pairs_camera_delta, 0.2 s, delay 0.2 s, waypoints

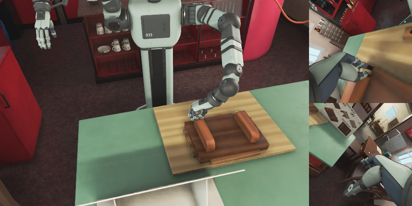R -432 -260 1007, 5 75 66, 2 66 -75, 81, tips 13 -10 103, 18 89 104, 3 90 105, -11 90 102. L 183 66 1018, 1 80 60, 98 11 -16, 6, tips 13 -30 104, 20 -48 105, 5 -50 105, -8 -36 47. Base. Camera 798, -5 -75 -65

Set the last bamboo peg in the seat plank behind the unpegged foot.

R: position x=+1 y=+0 z=+0 | L: position x=+0 y=+0 z=+1 rotation rx=-0.7 ry=+0.2 rz=-0.4 grip=-1 thumb thumb_x=+0 thumb_y=+1 thumb_z=+0 index index_x=+0 index_y=-1 index_z=+0 middle middle_x=+1 middle_y=-1 middle_z=+0 ring ring_x=+0 ring_y=+0 ring_z=+0 | base forward=+0 left=+0 turn_left=+0.0
